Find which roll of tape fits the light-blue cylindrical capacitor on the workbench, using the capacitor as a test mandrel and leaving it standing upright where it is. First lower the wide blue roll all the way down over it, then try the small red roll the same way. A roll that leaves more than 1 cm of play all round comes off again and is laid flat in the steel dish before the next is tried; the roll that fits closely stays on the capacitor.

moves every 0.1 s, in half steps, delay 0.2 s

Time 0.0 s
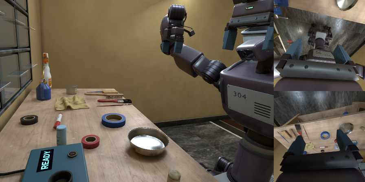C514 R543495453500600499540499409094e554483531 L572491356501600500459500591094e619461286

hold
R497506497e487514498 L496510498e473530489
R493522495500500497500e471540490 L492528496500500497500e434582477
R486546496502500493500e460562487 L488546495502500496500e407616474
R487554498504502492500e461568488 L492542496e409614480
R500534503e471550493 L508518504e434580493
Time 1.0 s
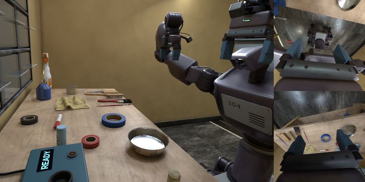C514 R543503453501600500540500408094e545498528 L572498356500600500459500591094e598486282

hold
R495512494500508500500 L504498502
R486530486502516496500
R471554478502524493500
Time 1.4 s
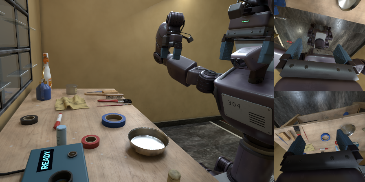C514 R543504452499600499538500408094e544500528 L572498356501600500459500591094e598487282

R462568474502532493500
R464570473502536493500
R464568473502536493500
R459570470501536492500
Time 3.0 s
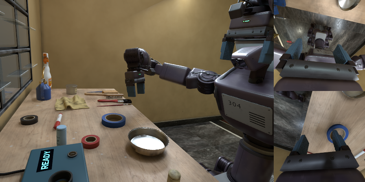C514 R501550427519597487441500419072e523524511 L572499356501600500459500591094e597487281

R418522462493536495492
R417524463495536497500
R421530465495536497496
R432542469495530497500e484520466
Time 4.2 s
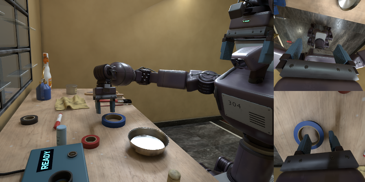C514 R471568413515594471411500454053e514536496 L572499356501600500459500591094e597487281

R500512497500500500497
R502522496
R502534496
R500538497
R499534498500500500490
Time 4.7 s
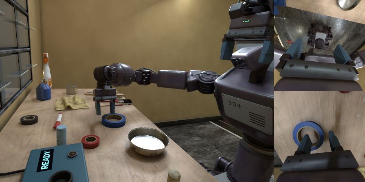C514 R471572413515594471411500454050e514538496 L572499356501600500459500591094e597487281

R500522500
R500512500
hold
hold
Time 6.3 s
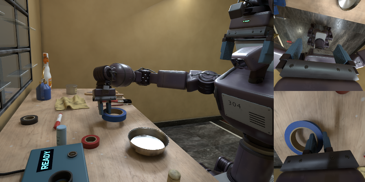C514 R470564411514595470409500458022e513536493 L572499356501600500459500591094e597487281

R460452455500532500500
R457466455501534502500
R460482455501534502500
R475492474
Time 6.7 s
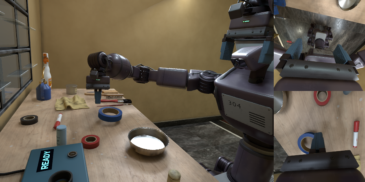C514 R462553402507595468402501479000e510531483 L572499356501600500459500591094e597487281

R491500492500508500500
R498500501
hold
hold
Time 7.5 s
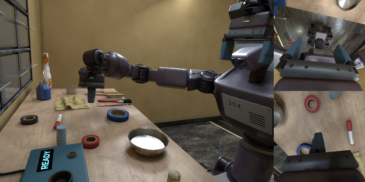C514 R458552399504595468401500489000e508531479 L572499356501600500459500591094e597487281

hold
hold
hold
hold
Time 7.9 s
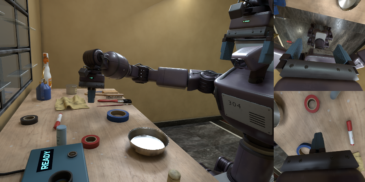C514 R458552399504595468401500489000e509531479 L572499356501600500459500591094e597487281

R508500519500498500510
R519502541500496500525
R532504569498492501500
R541506586497490500537
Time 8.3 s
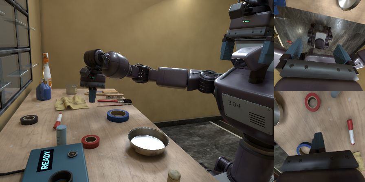C514 R460553403505595468401500487005e510531484 L571499356501600500459500591094e597487281

R543510592497490500500
R542518587499490498517
R536532574499492498500
R529544559499494498500
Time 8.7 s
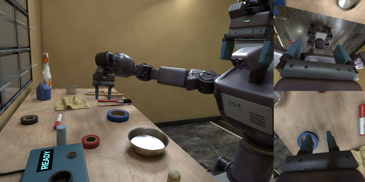C514 R470556423507594467402500480050e518530503 L572499356501600500459500591094e597487281

R517548535500496500500
R509538516
R503522503502498499500
hold
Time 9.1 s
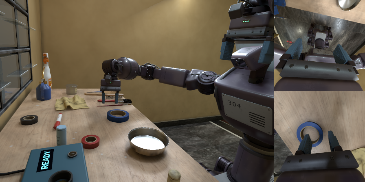C514 R473565429507594467403500477050e523530512 L571499356501600500459500591094e597487281

R500500500
hold
R500502500
R500510500
R500522500
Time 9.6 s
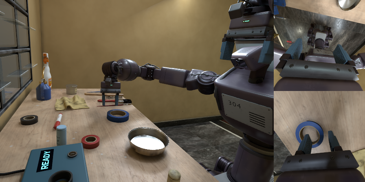C514 R473565429508594467403500477050e523531512 L572499356501600500459500591094e597487281

R502534499
R502540499500500500493
R500540500
R500534500500500500490
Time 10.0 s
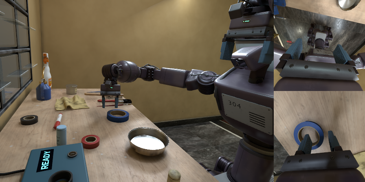C514 R474570429508594467403500477050e523533512 L572499356501600500459500591094e597487281

R500526500
R500518500
hold
hold
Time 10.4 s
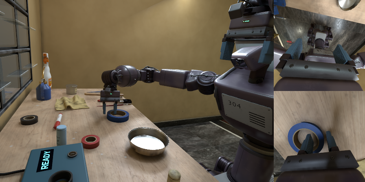C514 R474577429508594467403500477040e523536512 L572499356501600500459500591094e597487281

R500500500500500500460
hold
hold
hold
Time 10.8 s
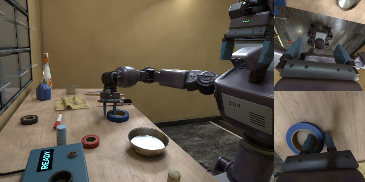C514 R474577429508594467403500477023e523536512 L572499356501600500459500591094e597487281

hold
hold
R500480500
R497456497500502500500
R492428491498504501500
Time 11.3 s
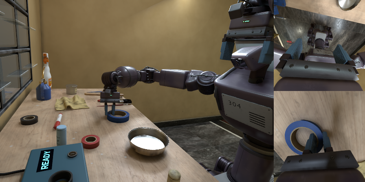C514 R474576429508594467403500477022e523535512 L571499356501600500459500591094e597487281

R486414480500506500500
R473416462500512500500e474476459
R462428443502520499500
R452448428500524500500
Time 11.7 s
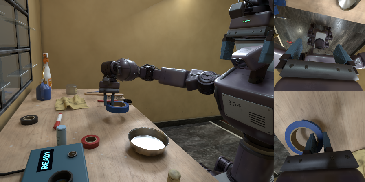C514 R470560425506594467402500482022e520530508 L572499356501600500459500591094e597487281

R444468419500528500500
R441486414500532500500
R438494411501532502500
R437500409501532502500
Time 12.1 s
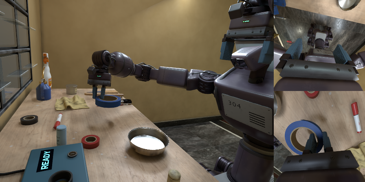C514 R459552409500594466400501502022e512530490 L572499356501600500459500591094e597487282

R438500408501532502500
R438502411500532503500
R439504413500530503500
R444510421501524502500
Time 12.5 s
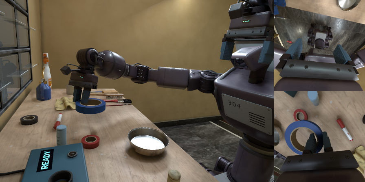C514 R444551388491594468404501528022e506529466 L572499356501600500459500591094e597487282

R451516429501516502500
R465518449500510503500
R477516467
R488510486
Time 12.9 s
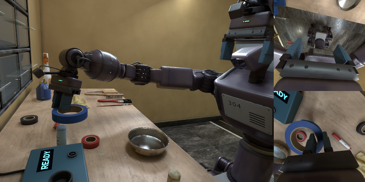C514 R435554374487594469407500538022e507527443 L571499356501600500459500591094e597487282

hold
hold
hold
R500500500
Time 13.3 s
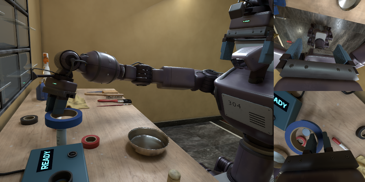C514 R434555373487594469407499538022e508526439 L572499356501600500459500591094e597487281

hold
R500506500
R498516501
R499534498
R499548498
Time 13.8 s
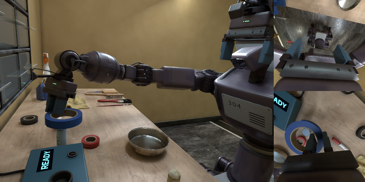C514 R434556373487594469407500538022e508527439 L572499356501600500459500591094e597487281

R500560500
R501562502
R501558502
R502552499
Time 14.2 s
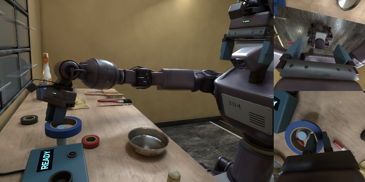C514 R434567373487594469407500538022e508533440 L571499356501600500459500591094e597487281

R502540499
R500526500
R498510501
R501506502
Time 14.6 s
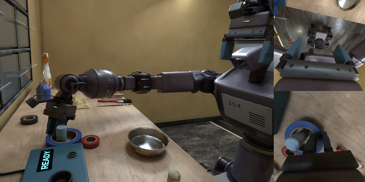C514 R434577373487594469407500538022e508538440 L571499356501600500459500591094e597487281

hold
hold
hold
R498508501
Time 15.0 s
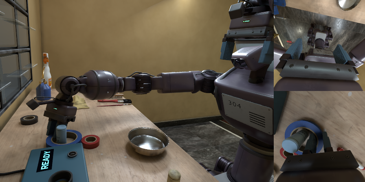C514 R434577373487594469407500538022e508538440 L572499356501600500459500591094e597487281

hold
R498510501
R498512501
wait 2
R498494501
R498472501
R497436500
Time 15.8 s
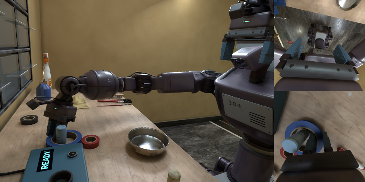C514 R434577373487594469407500538022e508538440 L572499356501600500459500591094e597487281

R502406499
R507402499
R510416499
R531432500
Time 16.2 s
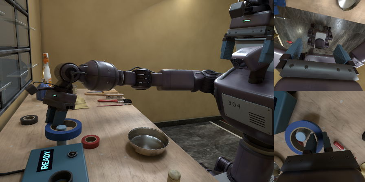C514 R434560373486594469407499538022e508529440 L572498356500600500459500591094e597487282

R558442501
R583466503499498498500
R595490501
R602510503
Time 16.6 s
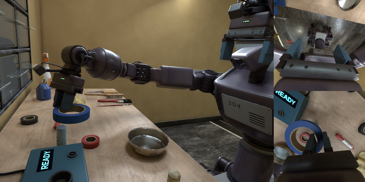C514 R445548373487594469407499538022e506526451 L572498356501600500459500591094e597487282

R606510505
R611508508500498500500
R613508507
R611512508500498497500
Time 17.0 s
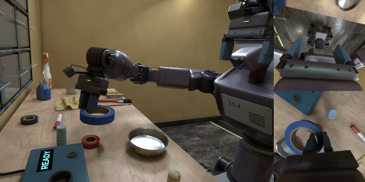C514 R468550374487594469407499537022e506529465 L572499356501600500459500591094e597487282

R610514509
R610516512499498498500
R610516512
R596528511
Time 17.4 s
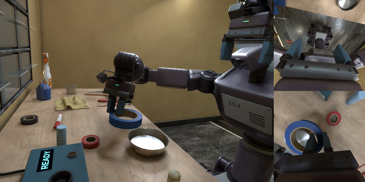C514 R491553376487594468407499536022e507531474 L571499356501600500459500591094e597487281

R577542508
R549548506
R525540502
R511524501
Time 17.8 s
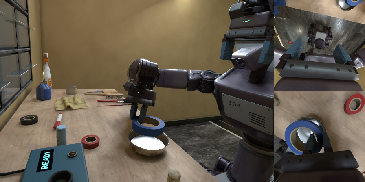C514 R507560378488594468406500535022e508535477 L571499356501600500459500591094e597487281

hold
hold
hold
R498508501
R498516504
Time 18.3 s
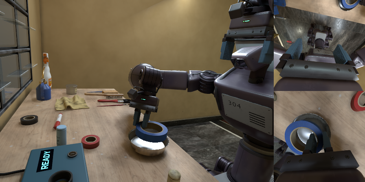C514 R509563378488594468406500535022e508536478 L572499356501600500459500591094e597487281

R498528504
R500534503
R501536502
R501532502
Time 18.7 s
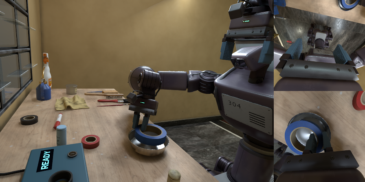C514 R509569379488594468406500535022e509539479 L572499356501600500459500591094e597487281

R500522500
R500514500500498500510
R500506500500500500506
R500502500500500500500
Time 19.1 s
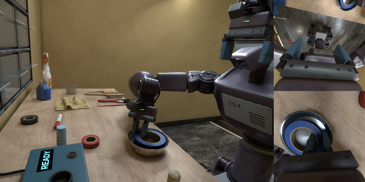C514 R509574379488594468406500535022e509542479 L572499356501600500459500591094e597487281

hold
hold
hold
hold
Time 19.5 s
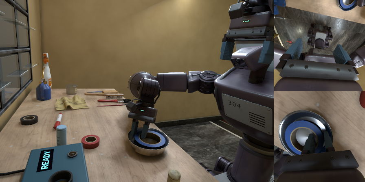C514 R509574379488594468406500535028e509542479 L572499356501600500459500591094e597487281

hold
R498482501
R498462501
R497438500
R492426496497500500509
R474424493491500502500
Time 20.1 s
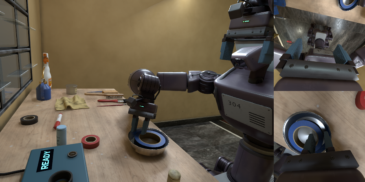C514 R508567379488594468406500535028e509539479 L572499356501600500459500591094e597487281

R454432489484500506522
R430454486476500509500
R414476481471500512516
R405496481468500511500e505518519
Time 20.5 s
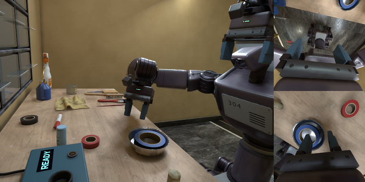C514 R499553377485589458406500535050e509534480 L572499356501600500459500591094e597487281

R404506479466500513514
R405512481466500513500
R409520482469500513508
R422536485473500512500
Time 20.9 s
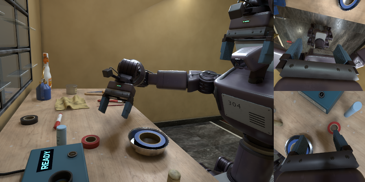C514 R477553372477574436406501534084e510539482 L572499356501600500459500591094e597487281

R442548487478500508500
R465548493485500504500
R485538497
R497524500
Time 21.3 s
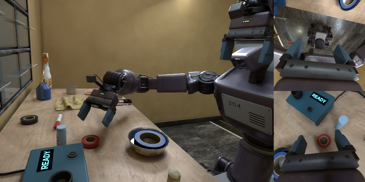C514 R466561370474563427406501534085e511548482 L571499356501600500459500591094e597487281

hold
hold
hold
R499510498
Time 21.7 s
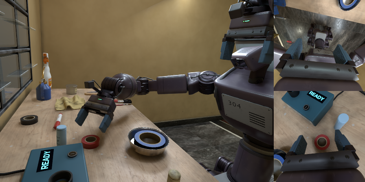C514 R466563370474563427406500534085e512550482 L572499356501600500459500591094e597487281

R499520498
R500532500
R500538500498500501494
R499538498
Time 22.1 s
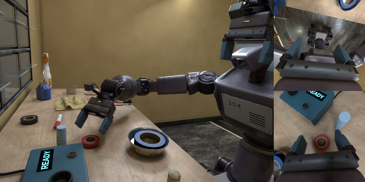C514 R466567370474563427406500534085e512552482 L572499356501600500459500591094e597487281

R500534500500500500491
R500524500
R500516500
R500510500
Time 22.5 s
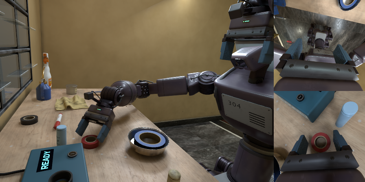C514 R465574370474563427406500534076e513555482 L572499356501600500459500591094e597487281

hold
hold
R500498500500500500460
R500498500500500500460
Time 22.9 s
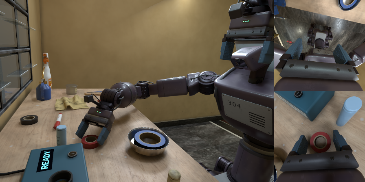C514 R465575370474563427406500534076e513556482 L572499356501600500459500591094e597487281

R500500500500500500460
hold
R500500500500500500460
R500500500500500500490
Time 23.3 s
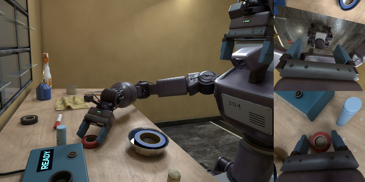C514 R465575370474563427406500534060e513556482 L572499356501600500459500591094e597487281

R500500500500500500490
R500500500500500500490
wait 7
R500480500
R500458500
R500428500
R499414498
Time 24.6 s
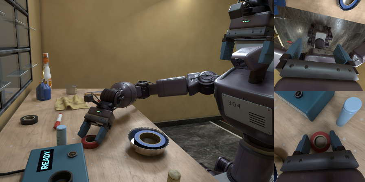C514 R465573370474563427406500534059e513554482 L571499356501600500459500591094e597487281

R492410496
R482422494
R454448486
R431476477
